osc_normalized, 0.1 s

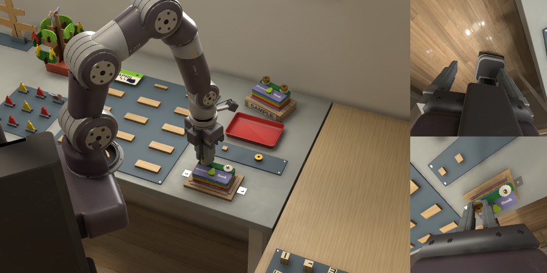R 117 -474 64, 0 -1 -100, -91 -42 0, 20. L 451 236 100, 0 0 -100, 0 -100 0, 94. Base. Camera -987 -96 1235, 69 -24 -69, -35 -94 -3

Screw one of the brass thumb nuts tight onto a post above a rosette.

[0.000, 0.000, 0.000, 0.000, 0.002, 0.017, 0.71, 0.000, 0.000, 0.000, 0.000, 0.000, 0.000, -1.00, 0.000, 0.000, 0.000]
